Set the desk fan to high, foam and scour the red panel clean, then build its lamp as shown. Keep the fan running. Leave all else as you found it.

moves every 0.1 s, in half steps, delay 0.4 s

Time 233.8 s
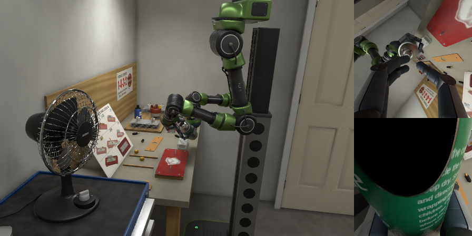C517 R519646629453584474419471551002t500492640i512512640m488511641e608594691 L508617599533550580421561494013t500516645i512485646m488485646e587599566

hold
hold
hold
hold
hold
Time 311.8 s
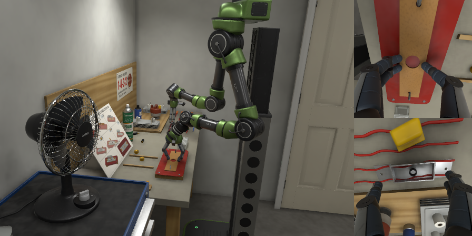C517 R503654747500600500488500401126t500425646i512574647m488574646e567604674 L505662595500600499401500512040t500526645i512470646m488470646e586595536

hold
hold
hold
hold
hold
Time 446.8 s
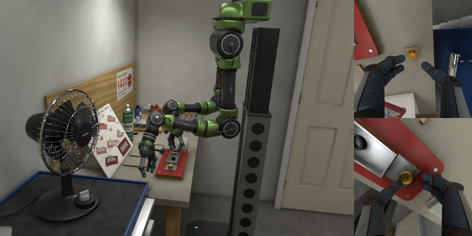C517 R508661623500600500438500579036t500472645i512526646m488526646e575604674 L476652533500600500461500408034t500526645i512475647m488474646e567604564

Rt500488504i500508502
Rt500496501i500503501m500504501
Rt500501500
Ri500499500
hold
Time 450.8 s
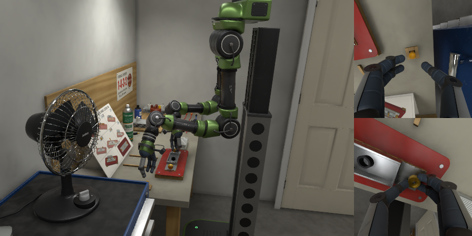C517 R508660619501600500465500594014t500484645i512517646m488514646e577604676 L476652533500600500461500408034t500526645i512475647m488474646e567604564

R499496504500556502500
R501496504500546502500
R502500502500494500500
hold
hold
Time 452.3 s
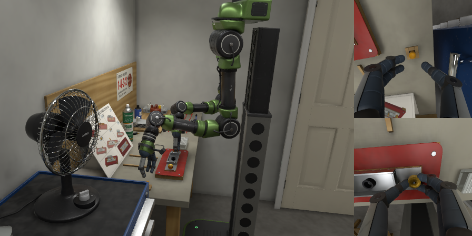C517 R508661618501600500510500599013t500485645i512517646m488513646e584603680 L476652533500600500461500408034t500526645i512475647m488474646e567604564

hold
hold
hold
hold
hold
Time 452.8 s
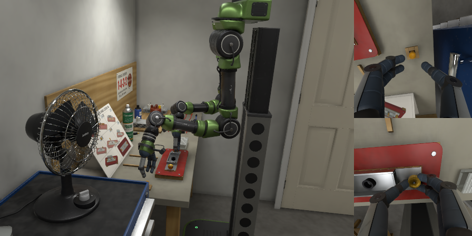C517 R508661618501600500510500599013t500485645i512517646m488513646e584603680 L476652533500600500461500408034t500526645i512475647m488474646e567604564

hold
hold
Rt500535478i500468483
hold
hold
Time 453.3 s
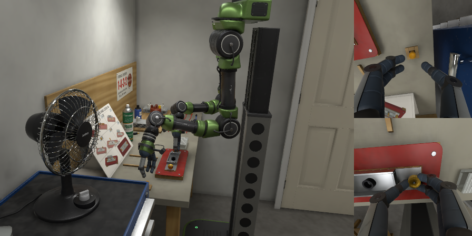C517 R508661618501600500510500599013t500485645i512517646m488513646e584603680 L476652533500600500461500408034t500526645i512475647m488474646e567604564

hold
hold
hold
hold
hold
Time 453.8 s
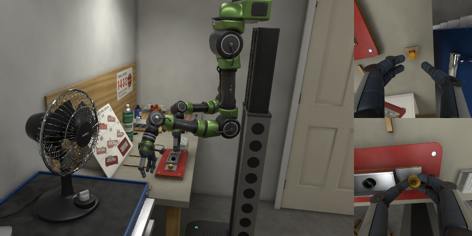C517 R508661618501600500510500599013t500485645i512517646m488513646e584603680 L476652533500600500461500408034t500526645i512475647m488474646e567604564

hold
hold
hold
hold
hold
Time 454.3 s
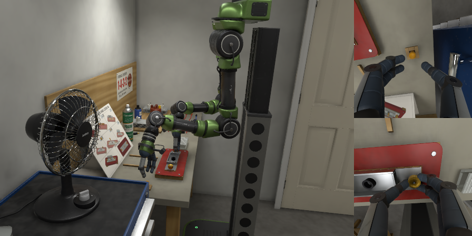C517 R508661618501600500510500599013t500485645i512517646m488513646e584603680 L476652533500600500461500408034t500526645i512475647m488474646e567604564

hold
hold
hold
hold
hold
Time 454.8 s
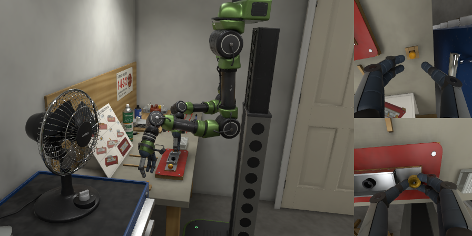C517 R508661618501600500510500599013t500485645i512517646m488513646e584603680 L476652533500600500461500408034t500526645i512475647m488474646e567604564

hold
hold
hold
hold
hold
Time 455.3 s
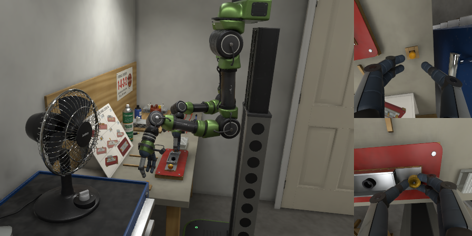C517 R508661618501600500510500599013t500485645i512517646m488513646e584603680 L476652533500600500461500408034t500526645i512475647m488474646e567604564

hold
hold
Rt500535479i500467482m500475488
hold
hold
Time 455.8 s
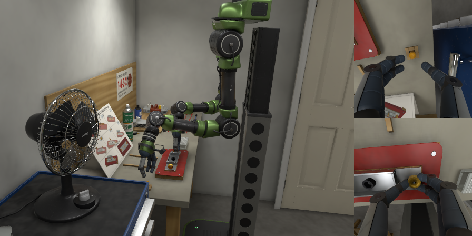C517 R508661618501600500510500599013t500485645i512517646m488513646e584603680 L476652533500600500461500408034t500526645i512475647m488474646e567604564

hold
hold
hold
hold
hold
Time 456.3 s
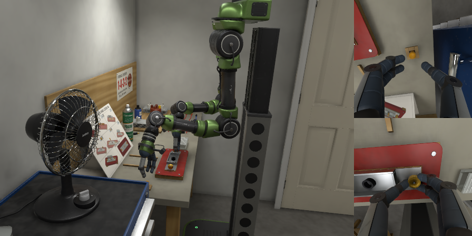C517 R508661618501600500510500599013t500485645i512517646m488513646e584603680 L476652533500600500461500408034t500526645i512475647m488474646e567604564

hold
hold
hold
hold
hold
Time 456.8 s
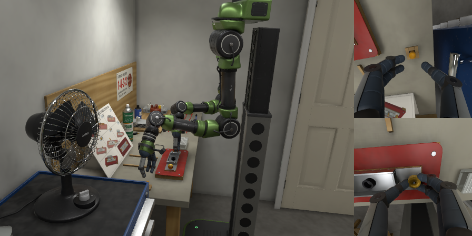C517 R508661618501600500510500599013t500485645i512517646m488513646e584603680 L476652533500600500461500408034t500526645i512475647m488474646e567604564

hold
hold
hold
hold
hold
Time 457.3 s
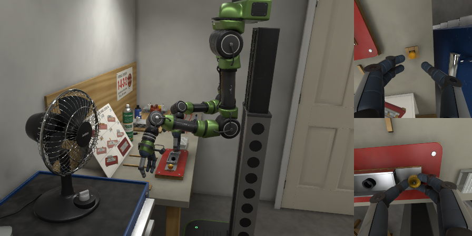C517 R508661618501600500510500599013t500485645i512517646m488513646e584603680 L476652533500600500461500408034t500526645i512475647m488474646e567604564

hold
hold
hold
hold
hold
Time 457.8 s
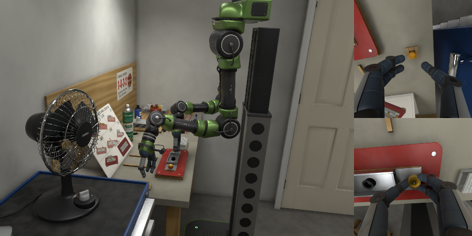C517 R508661618501600500510500599013t500485645i512517646m488513646e584603680 L476652533500600500461500408034t500526645i512475647m488474646e567604564

hold
hold
hold
Ri500466481
hold
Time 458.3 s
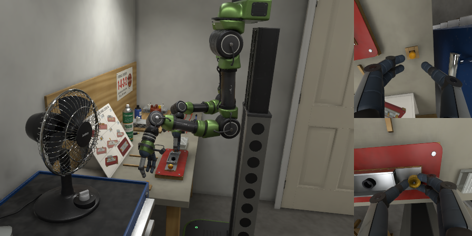C517 R508661618501600500510500599013t500485645i512517646m488513646e584603680 L476652533500600500461500408034t500526645i512475647m488474646e567604564

hold
hold
hold
hold
hold
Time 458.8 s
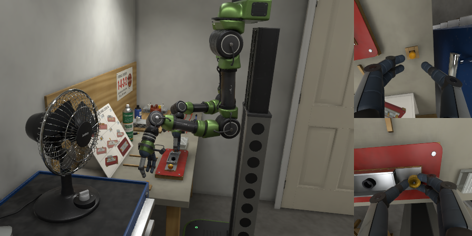C517 R508661618501600500510500599013t500485645i512517646m488513646e584603680 L476652533500600500461500408034t500526645i512475647m488474646e567604564

hold
Rt500529485i500472486m500480491 L500530500
Rt500512495i500489496m500492497 L500560500
Rt500499500i500501500m500501500 L502576500
Rt500498500i500502500m500502500 L502566502
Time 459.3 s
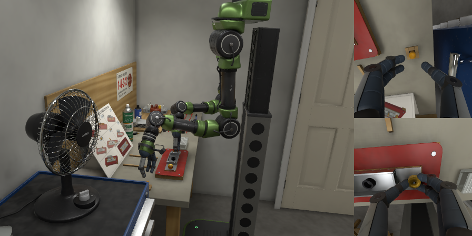C517 R508661618501600500510500599013t500485645i512517646m488513646e584603680 L476652533500600500461500408034t500526645i512475647m488474646e567604564

Rt500498500i500503500m500503500 L502540502
R500494502t500497500i500503500m500504500 L502518502
R494466513500504500500t500493500i500507500m500510500
R485434527500508500500t500492500i500505500m500510500
R466422557500516500500t500495500i500503500m500506500
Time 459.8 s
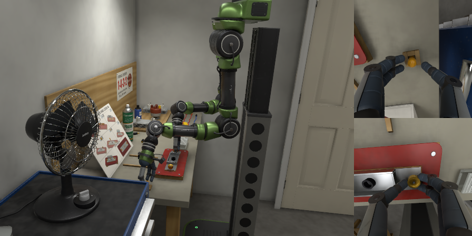C517 R508661618501600500510500599019t500481645i512519647m488515646e584603680 L475664533500600500461500408034t500526645i512475647m488474646e567604564

R451428585500522500500
R441436605500526500500
R435438610500528500500
R435440610500530500500
R435440610500530500500
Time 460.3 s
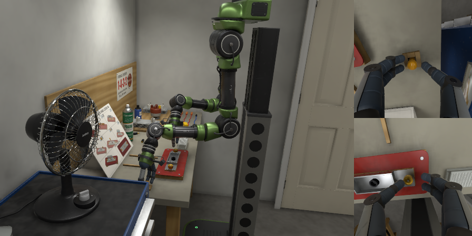C517 R504650625501600500516500599034t500474645i512525647m488525646e584603679 L475665533500600500461500408034t500526645i512475647m488474646e567604564

R435440610502530500500
R436440612502528500500
R434440612502530500500
R434442612502530500500
R435440610502530500500
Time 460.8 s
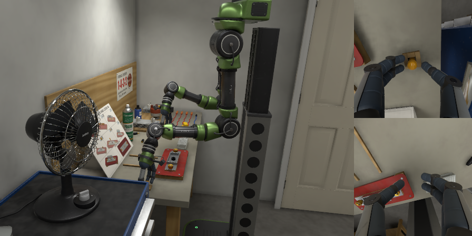C517 R490637649501600498537501593035t500474645i512525647m488525646e581604673 L475665533500600500461500408034t500526645i512475647m488474646e567604564

R435440610502528500500
R435440610502530500500
R435440610502530502500
R437440610502530502500
R437440610502530502500
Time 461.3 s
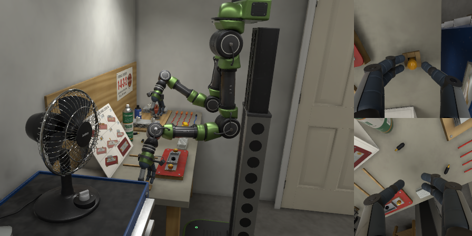C517 R476624674501600498557501582035t500474645i512525647m488525646e564604673 L475665533500600500461500408034t500526645i512475647m488474646e567604564

R437440610500530500500
R435440610500530500500
R435440610502530500500
R435440608502530500500
R437440608502530502500
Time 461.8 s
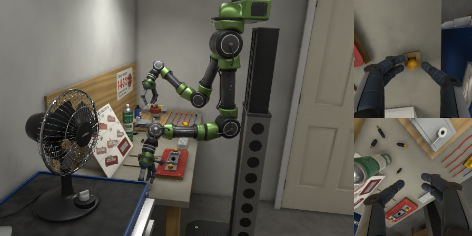C517 R461611698501600498575501567035t500474645i512525647m488525646e544600682 L475665533500600500461500408034t500526645i512475647m488474646e567604564

R437440608502530502500
R437440610502530502500
R437440608502530502500
R443444598500528500500
R453452582500524502500
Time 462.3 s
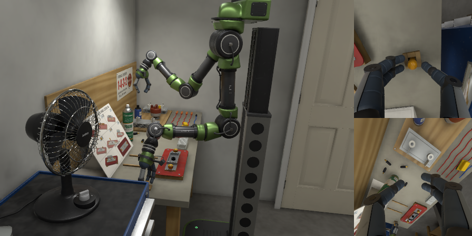C517 R446598723501600498588500548035t500474645i512525647m488525646e526590696 L475665533500600500461500408034t500526645i512475647m488474646e567604564

R469468553
R488484523502506502500
hold
hold
R502498498
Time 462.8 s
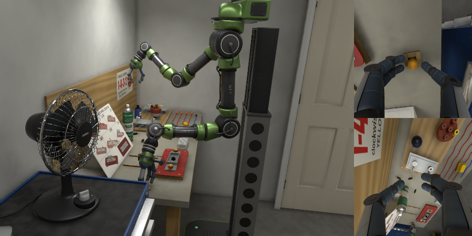C517 R433586745501600498596500528035t500474645i512525647m488525646e513575709 L475665534500600500461500408034t500526645i512475647m488474646e567604564

hold
hold
hold
R501498496 L500500498
L499500496
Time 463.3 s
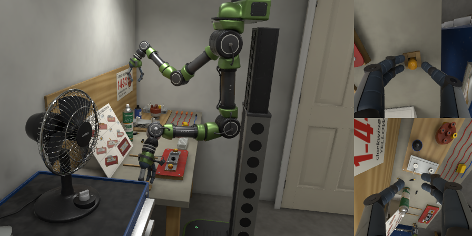C517 R433585747500600499596500527035t500474645i512525647m488525646e512573711 L476665533500600500461500408034t500526645i512475647m488474646e568604564

hold
hold
R502498498
hold
hold
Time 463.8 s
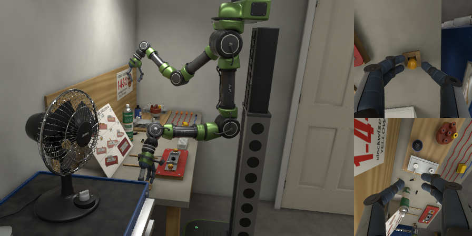C517 R432585747500600499596500527035t500474645i512525647m488525646e512573711 L475665533500600500461500408034t500526645i512475647m488474646e567604564

hold
hold
hold
hold
hold
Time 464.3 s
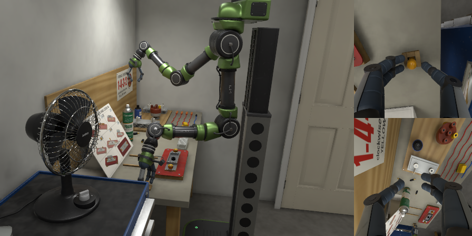C517 R432585747500600499596500527035t500474645i512525647m488525646e512573711 L475665533500600500461500408034t500526645i512475647m488474646e567604564

hold
hold
hold
hold
hold
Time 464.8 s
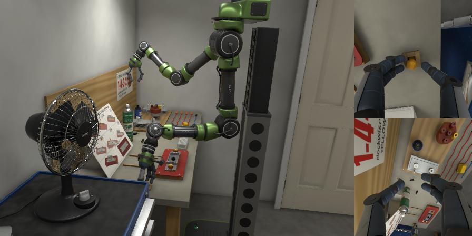C517 R432585747500600499596500527035t500474645i512525647m488525646e512573711 L475665533500600500461500408034t500526645i512475647m488474646e567604564

hold
hold
hold
Lt500498500i500502500m500502500
Lt500495500i500505500m500504500
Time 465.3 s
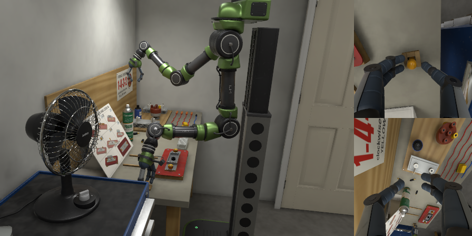C517 R432585747500600499596500527035t500474645i512525647m488525646e512573711 L475665533500600500461500408034t500526645i512475647m488474646e567604564

Lm500504500
Lt500495500i500505500m500504500
Lt500495500i500505500m500504500
Lt500495500i500505500m500504500
Lt500495500i500505500m500504500
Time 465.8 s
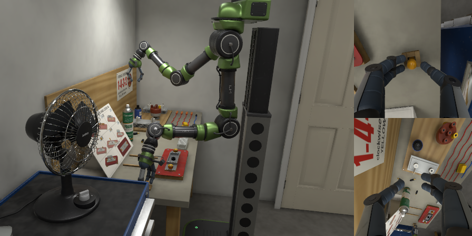C517 R432585747500600499596500527035t500474645i512525647m488525646e512573711 L475665533500600500461500408029t500523645i512478647m488477646e567604564

Lt500495500i500505500m500504500
Lt500495500i500505500m500504500
Lt500501500i500500499m500504501
Li500500499m500504500
Lm500505500
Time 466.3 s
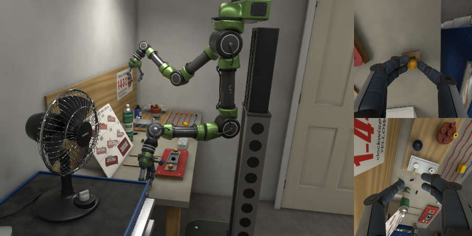C517 R432585747500600499596500527035t500474645i512525647m488525646e512573711 L475665533500600500461500408016t500516645i512485647m488482646e567604564

Lm500505500
Lm500505500
Lt500496499i500502500m500501499
Lt500493498i500503499m500502498
Lt500494498
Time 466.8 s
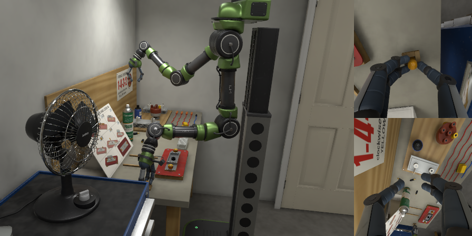C517 R432585747500600499596500527035t500474645i512525647m488525646e512573711 L475665533500600500461500408014t500517646i512485646m488488647e567604564

Lt500495498i500504499m500503499
Lt500495498i500506498m500504498
Lt500494498m500505498
Li500507498
hold
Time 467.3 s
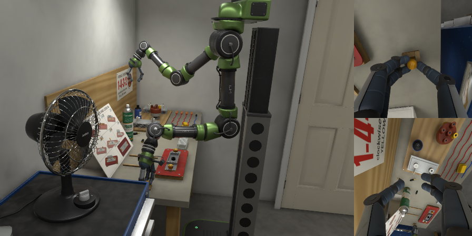C517 R432585747500600499596500527035t500474645i512525647m488525646e512573711 L475665533500600500461500408011t500515645i512485647m488489646e567604564

hold
hold
hold
hold
hold
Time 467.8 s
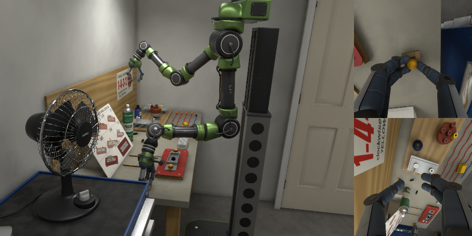C517 R432585747500600499596500527035t500474645i512525647m488525646e512573711 L475665533500600500461500408010t500514645i512485647m488490646e567604564

hold
L504468501
L508440511500504500500
L523432548500516500500
L543448587500532500500
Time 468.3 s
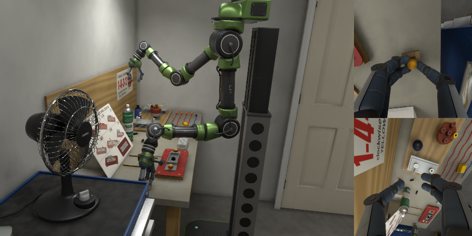C517 R432585747500600499596500527035t500474645i512525647m488525646e512573711 L475665533500600500461500408010t500514645i512485647m488490646e567604564

L557464615502542500500t500493498i500508497
L563474626502546500500t500492497m500506498
L563478628502546500500t500491496i500509496
L562480631502546500500
L561480629502548500500
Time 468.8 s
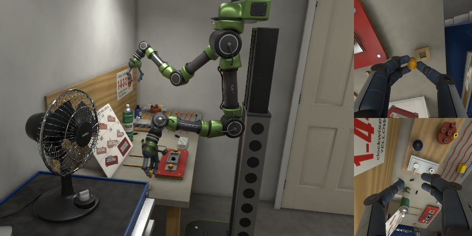C517 R432585747500600499596500527035t500474645i512525647m488525646e512573711 L480655543500600499450499413010t500514645i512486647m488490646e573603564

L561480629502548500500t500492497m500506498
L563480628502548500500
L560484623504544499500
L549506599504536499500
L533528567504524497500
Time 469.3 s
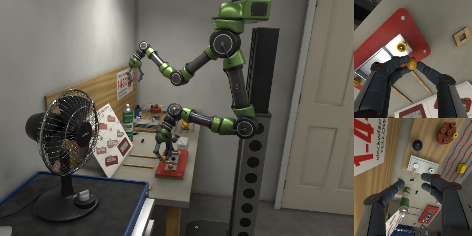C517 R432585747500600499596500527035t500474645i512525647m488525646e511573711 L492650569500600499426499433009t500514644i512486646m488490646e586599551

L519530535502512498500
hold
Lt500495499i500507498m500503499
hold
hold
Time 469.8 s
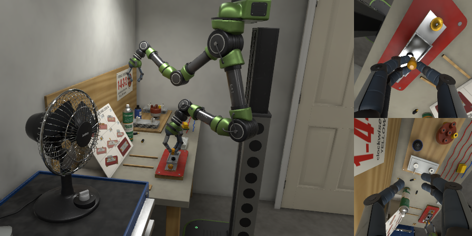C517 R432585747500600499596500527035t500474645i512525647m488525646e511573711 L504650593500600499409500459009t500514645i512486646m488490646e580598538

Lt500494498i500507497
hold
hold
hold
hold
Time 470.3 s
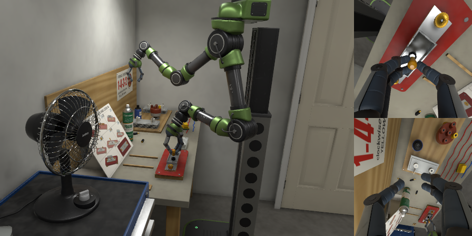C517 R432585747500600499596500527035t500474645i512525647m488525646e511573711 L504651595500600500408500460010t500515645i512486646m488490646e579598538

hold
hold
hold
hold
hold
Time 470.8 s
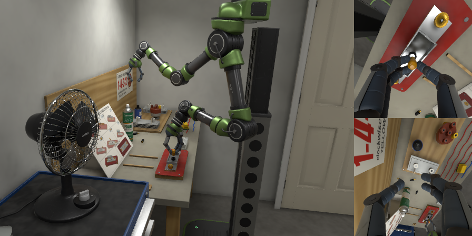C517 R432585747500600499596500527035t500474645i512525647m488525646e511573711 L504651595500600500408500460010t500515645i512486646m488490646e579598538

hold
hold
hold
hold
L502502498
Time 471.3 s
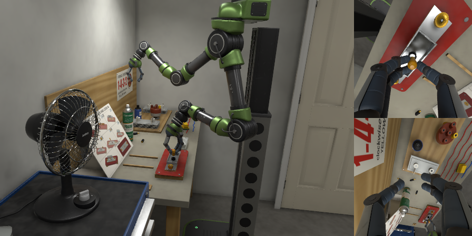C517 R432585747500600499596500527035t500474645i512525647m488525646e511573711 L504651595500600500408500460010t500515645i512486646m488490646e579598538

L502506500
L502510500498502500500
L502512500
L502514500496502503500
L502514500
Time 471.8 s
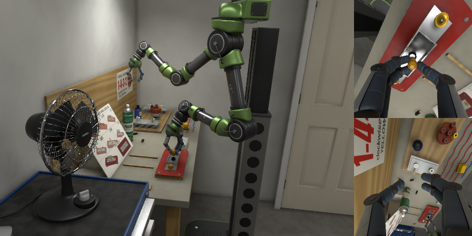C517 R432585747500600499596500527035t500474645i512525647m488525646e511573711 L504652595500600500408500460010t500515645i512486646m488490646e579598538

L502512500
L502512498500500500500
L502514498
L502514498
L502512500
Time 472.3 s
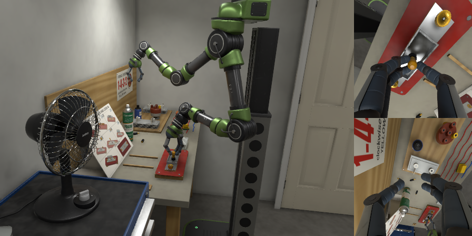C517 R432585747500600499596500527035t500474645i512525647m488525646e511573711 L504655595499600498408498461010t500515645i512486646m488490646e578598537

L502508500
hold
L502498498t500492497i500508497m500504499
hold
hold
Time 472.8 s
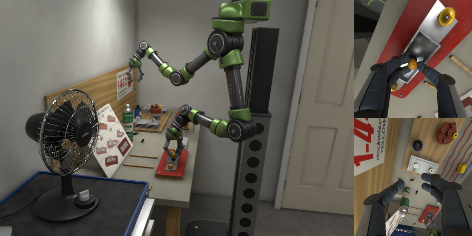C517 R432585747500600499596500527035t500474645i512525647m488525646e511573711 L504657595499600498408499461010t500515645i512486646m488490646e578598538

hold
hold
hold
Lt500494498i500507498m500503499
hold
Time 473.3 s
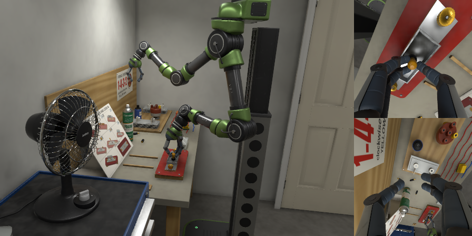C517 R432585747500600499596500527035t500474645i512525647m488525646e511573711 L504657595499600498408499461009t500514645i512486646m488490646e578598538

hold
hold
hold
hold
hold
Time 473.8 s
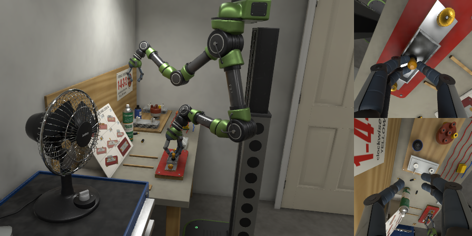C517 R432585747500600499596500527035t500474645i512525647m488525646e511573711 L504657595499600498408499461010t500514645i512486646m488490646e578598538

hold
hold
hold
hold
hold
